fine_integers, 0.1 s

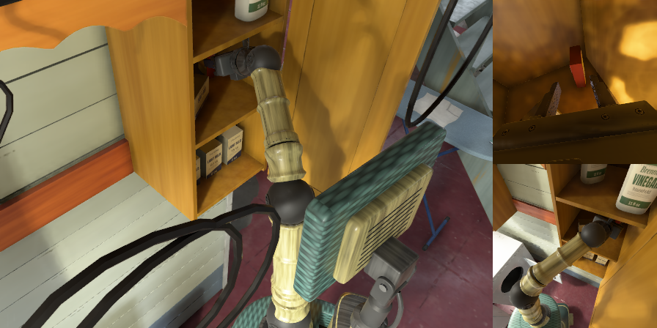R 403 -420 1749, 67 -58 -46, -65 -76 1, 53. Camera 93 529 2366, 15 -69 -71, -96 -28 6
40306,-42046,174869,22582,-8368,13728,5300

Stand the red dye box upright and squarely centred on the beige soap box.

41549,-43424,174432,22379,-8492,13710,5300
